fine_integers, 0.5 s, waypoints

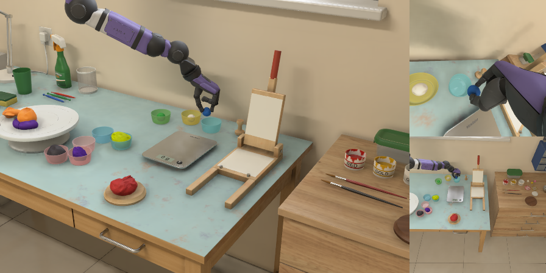R 300 242 97, -5 -4 -100, 77 64 -6, 4, tips 15 32 122, 16 66 122, 6 34 79, -8 29 71, -17 31 63. Base. Camera 1138 -1121 773, -47 76 -44, 85 53 1
30022,24221,9731,-13200,-28194,877,364,1547,3150,12209,1563,6618,12247,623,3410,7873,-823,2943,7114,-1726,3100,6326,0,0,0

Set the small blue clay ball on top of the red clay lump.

30802,4545,10725,-18290,-25094,912,0,1552,3492,12070,1575,6297,12221,615,3404,7900,-842,2930,6992,-1645,3124,6373,0,1,0
